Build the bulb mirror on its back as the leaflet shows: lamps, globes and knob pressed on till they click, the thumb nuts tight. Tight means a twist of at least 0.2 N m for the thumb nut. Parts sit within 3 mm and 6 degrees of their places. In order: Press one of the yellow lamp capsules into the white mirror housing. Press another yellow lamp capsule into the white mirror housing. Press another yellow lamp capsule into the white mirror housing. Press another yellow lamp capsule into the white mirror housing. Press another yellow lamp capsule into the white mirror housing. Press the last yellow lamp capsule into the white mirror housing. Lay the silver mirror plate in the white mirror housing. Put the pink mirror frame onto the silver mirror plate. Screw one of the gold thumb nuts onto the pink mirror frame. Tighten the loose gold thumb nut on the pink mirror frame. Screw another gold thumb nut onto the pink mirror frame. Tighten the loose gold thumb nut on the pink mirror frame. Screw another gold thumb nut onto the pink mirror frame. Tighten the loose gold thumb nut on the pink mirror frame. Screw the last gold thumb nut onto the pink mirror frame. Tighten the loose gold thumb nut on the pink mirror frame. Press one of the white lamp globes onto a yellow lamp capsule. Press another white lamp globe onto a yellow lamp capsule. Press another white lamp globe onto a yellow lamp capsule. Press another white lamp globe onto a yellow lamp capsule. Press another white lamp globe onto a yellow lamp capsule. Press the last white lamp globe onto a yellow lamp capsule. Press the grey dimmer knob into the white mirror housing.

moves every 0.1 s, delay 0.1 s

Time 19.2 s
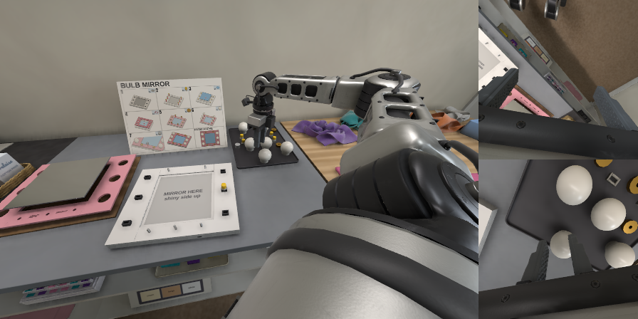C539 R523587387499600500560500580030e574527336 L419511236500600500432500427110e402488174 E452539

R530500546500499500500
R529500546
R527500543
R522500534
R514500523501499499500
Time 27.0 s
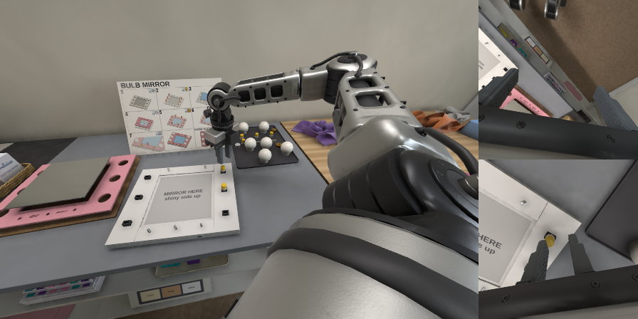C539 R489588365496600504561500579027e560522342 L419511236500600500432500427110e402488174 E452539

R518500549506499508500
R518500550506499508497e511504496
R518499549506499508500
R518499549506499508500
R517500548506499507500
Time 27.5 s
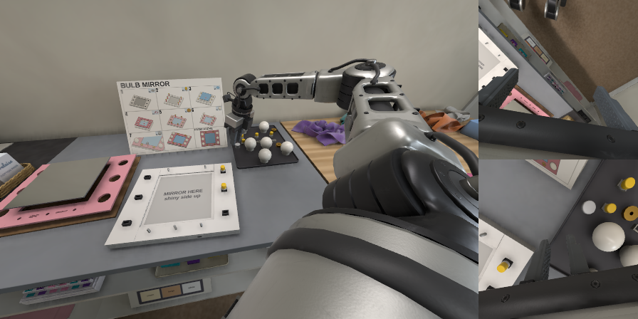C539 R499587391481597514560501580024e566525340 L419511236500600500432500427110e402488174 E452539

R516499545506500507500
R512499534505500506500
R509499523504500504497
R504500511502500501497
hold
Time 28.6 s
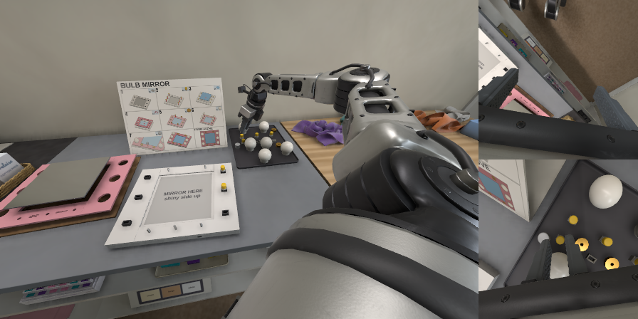C539 R505588409471593522560499580021e565527341 L419511236500600500432500427110e402488174 E452539

R500526500
R500529500500500501500
R500525499
R500517499
R500509500
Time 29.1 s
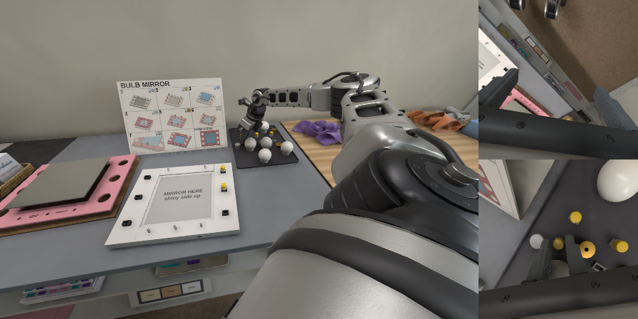C539 R505600409471593522560500580021e563530341 L419511236500600500432500427110e402488174 E452539

hold
hold
R500499500500500500479
hold
R500500500
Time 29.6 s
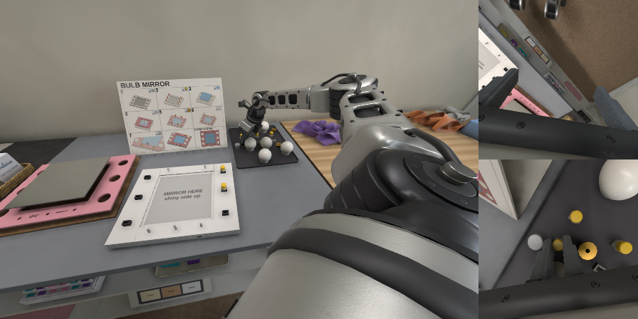C539 R505601409471593522560500580014e563530342 L419511236500600500432500427110e402488174 E452539

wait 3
R500491500e500495500
R499480498500498500500e504493498
R498469491500492500500e509492496
R496466481500483500500
R493475468500471500500
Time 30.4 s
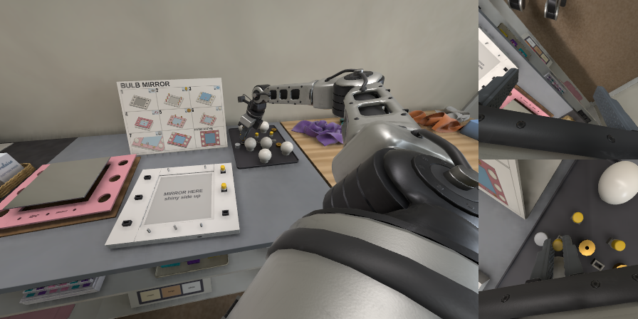C539 R505592407469593520553500585014e567527340 L419511236500600500432500427110e402488174 E452539

R492489457500462499500
R491497452500457499500
R491500451499456500500
R491501451499456500500
R492501451499456500500
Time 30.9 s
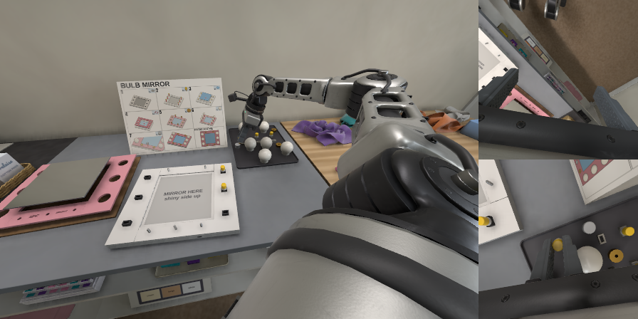C539 R500587384464593495484499599014e572529337 L419511236500600500432500427110e402488174 E452539

R493501451499456500500
R494501451499457500500e495497502
R494500452500457500500e492495504
R494499453500457500500e489493505
R495500454500457499500e485494507
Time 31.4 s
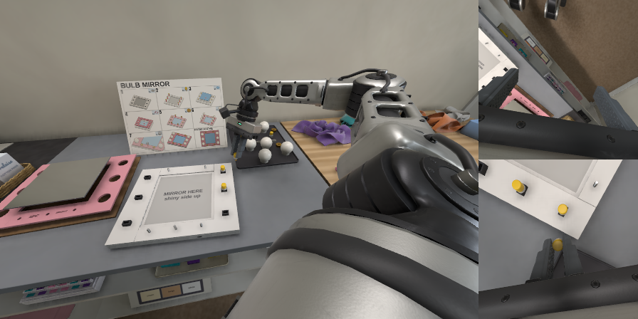C539 R496587358479593471418499557014e569527338 L419511236500600500432500427110e402488174 E452539

R495500455500457499500
R496501455499456500500
R496501455499457500500
R495500456500457500500
R495499457500457500500e470490508
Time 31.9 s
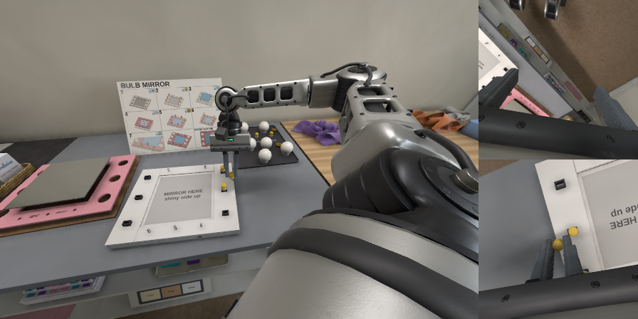C539 R494587333507594465402500480014e559525343 L419511236500600500432500427110e402488174 E452539

R495500459500458500500
R495501462500461500500
R496505472499472500500
R498508484499484500500
R499506494500493500500
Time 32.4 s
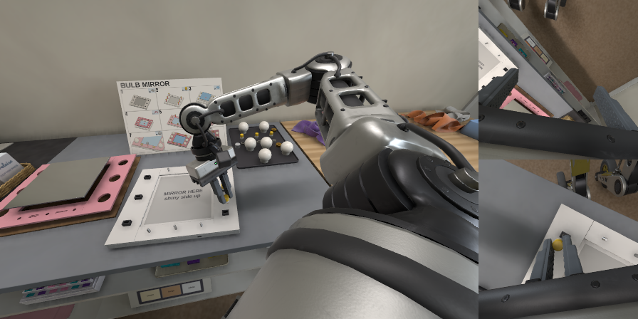C539 R491589314527594477436500423014e544522346 L419511236500600500432500427110e402488174 E452539

hold
R500501500
hold
R500501500
R499506500500501500500
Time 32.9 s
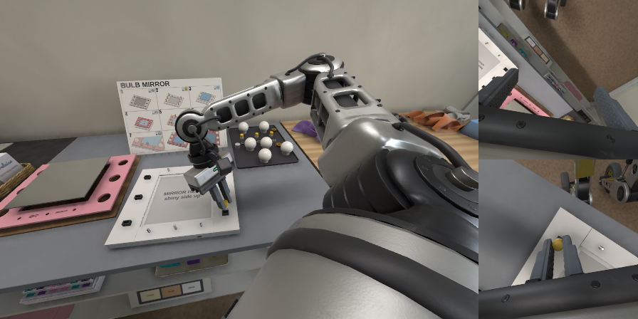C539 R491590314528594478438500422014e543522346 L419511236500600500432500427110e402488174 E452539

R498513500
R499517500
R500517500
R500516500e497503501
R499515500
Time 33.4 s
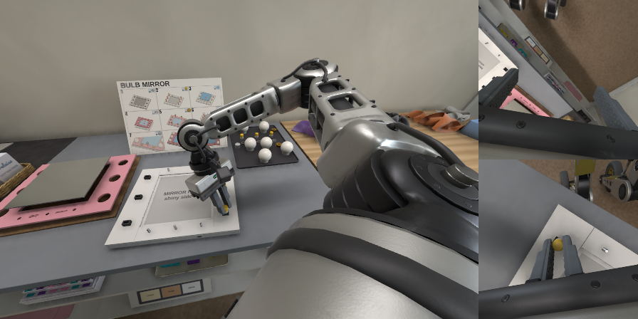C539 R490596314528593478437500422014e541524346 L419511236500600500432500427110e402487174 E452539

R500515500
R500513500
R500507500
R500501500
R500498500
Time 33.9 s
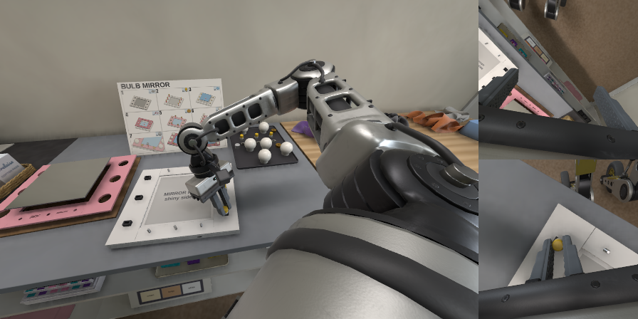C539 R490597314528593478437501422014e541525346 L419511236500600500432500427110e402488174 E452539

R500496500
hold
hold
hold
hold
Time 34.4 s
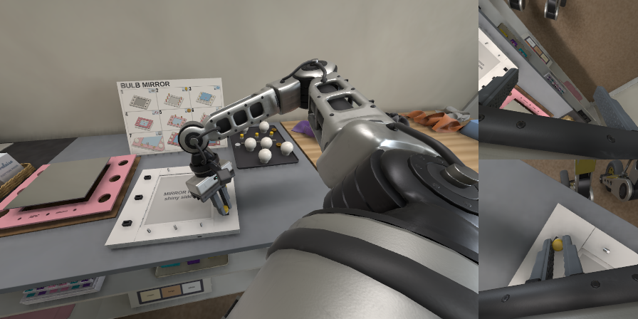C539 R491596314528594478437500422014e542524346 L419511236500600500432500427110e402488174 E452539

R500499500500500500510
R500500500500500500508
hold
hold
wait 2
R500490499
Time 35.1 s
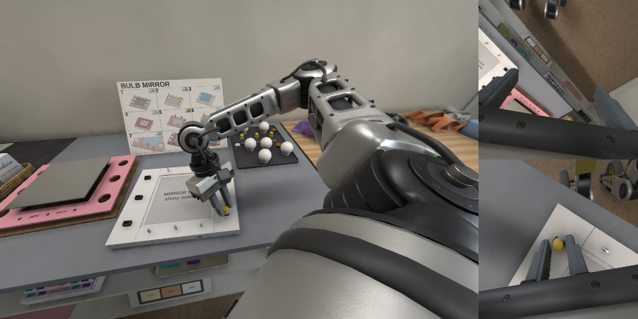C539 R490596314528594478437500422022e541524346 L419511236500600500432500427110e402488174 E452539

R501477500500501500500
R504464504500503501500
R510459510500507501500
R519465521501514501500e539492491
R528476530503521502500
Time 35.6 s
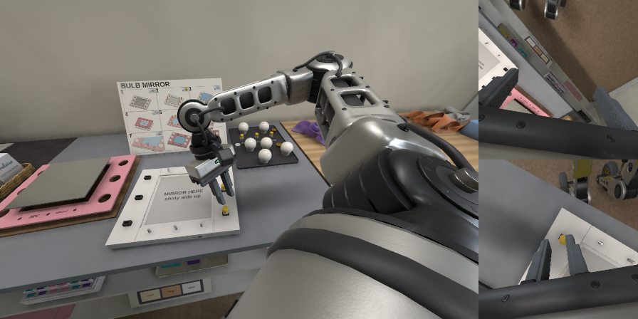C539 R493581317524594477431500427022e553520344 L419511236500600500432500427110e402488174 E452539

R535488536503526502500
R538497539504527502503
R538501541504528501500
R538501541505528501500
R539501541505528501500
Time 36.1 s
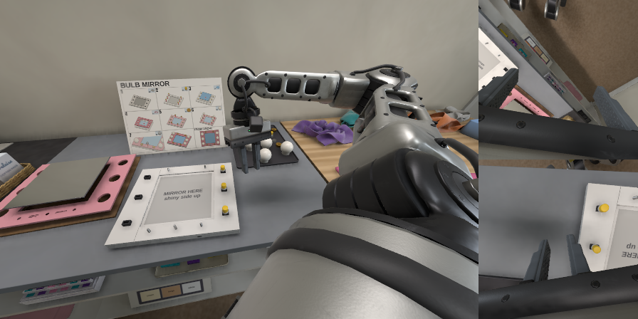C539 R512576337508596474405499468025e579530332 L419511236500600500432500427110e402488174 E452539

R539501542505528500500
R539501542505528499500
R539501542505528499500
R539501543505528499500
R540501543505528498503e507508491
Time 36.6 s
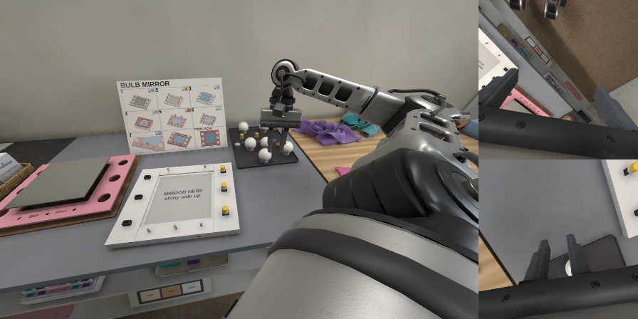C539 R533576358496598481402499519025e590537323 L419511236500600500432500427110e402488174 E452539

R540501543505528497500e503506496
R540501543505528497500e500502500
R540500543505528496500
R541500543505528496500
R541500543504528496500
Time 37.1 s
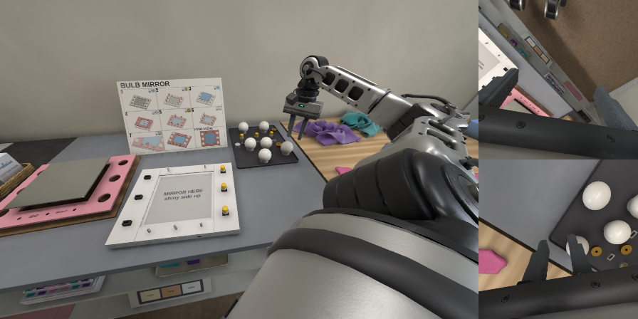C539 R555576380493599492424500565028e590537322 L419511236500600500432500427110e402488174 E452539

R541500543504528496500
R540500543503527495500
R538500540503526495500
R530500532503521495500
R521500522502514496500
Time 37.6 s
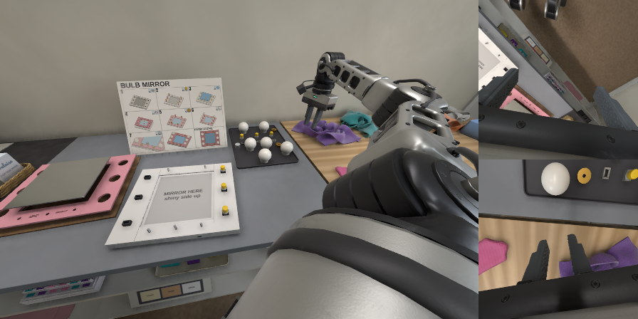C539 R576576401497600498464500593028e581531331 L419511236500600500432500427110e402488174 E452539

R511500512501507497500
hold
R500500502
hold
hold
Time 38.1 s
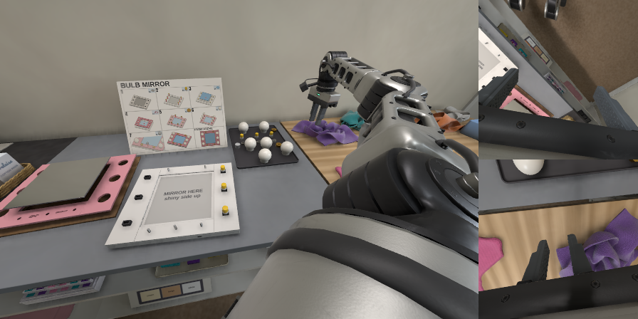C539 R580576405500600500472500596028e577529334 L419511236500600500432500427110e402488174 E452539

B500500501
B500500509
B500500523
B500500540
R498499501 L499500499 B500500554
